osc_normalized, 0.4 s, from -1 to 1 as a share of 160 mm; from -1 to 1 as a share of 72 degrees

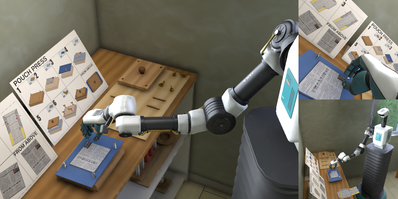R 632 -292 896, 15 -8 -99, 87 -47 17, 14, tips 15 33 124, 21 61 125, 4 61 125, -12 62 122, -27 63 109. Base. Camera 485 859 2001, -4 -77 -63, -100 7 -1

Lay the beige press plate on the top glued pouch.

[-0.067, -0.159, -0.027, -0.036, -0.077, 0.000, 0.71, 0.000, 0.000, 0.000, 0.000, 0.000, 0.000, 0.000, 0.000, 0.000, 0.000, 0.000, 0.000, 0.000, 0.000, 0.000, 0.000, 0.000, 0.000]
